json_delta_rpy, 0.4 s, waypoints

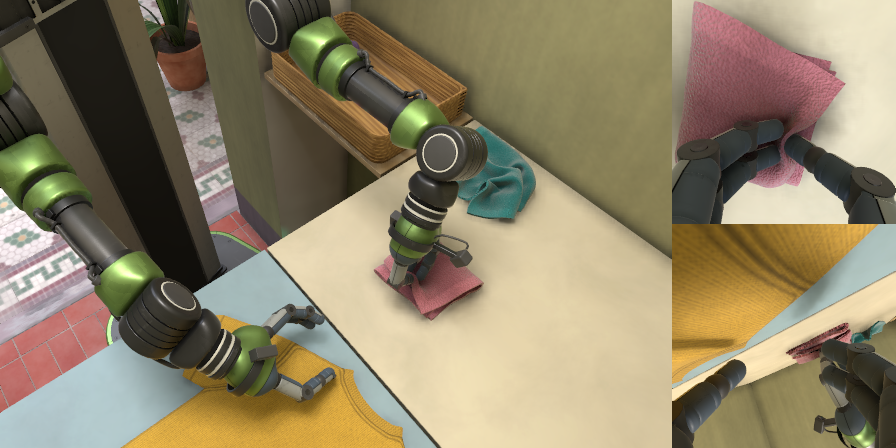R 478 -148 45, 41 74 -53, -73 61 29, 60, tips 0 -39 146, 12 38 147, -12 38 147. L 531 41 38, 3 7 -100, -13 -99 -8, 1, tips 0 9 143, 12 -9 145, -12 -9 145. Base. Camera 683 -412 776, -33 51 -79, 84 54 0

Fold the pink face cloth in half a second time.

{"right": {"position": {"x": -0.1, "y": -0.2, "z": 0.1}, "thumb": {"thumb_x": 0.0, "thumb_y": -0.3, "thumb_z": 0.0}, "index": {"index_x": 0.0, "index_y": 0.4, "index_z": 0.0}, "middle": {"middle_x": 0.0, "middle_y": 0.6, "middle_z": 0.0}}, "left": {"position": {"x": -1.1, "y": -7.4, "z": 2.4}, "rotation": {"roll": -1.5, "pitch": 0.4, "yaw": 0.0}, "grip": 0.15, "thumb": {"thumb_x": 0.0, "thumb_y": 10.1, "thumb_z": 3.2}, "index": {"index_x": 0.0, "index_y": -8.1, "index_z": 2.1}, "middle": {"middle_x": 0.0, "middle_y": -9.1, "middle_z": 2.0}}, "base": {"forward": 0.0, "left": -0.2, "turn_left": 0.0}}
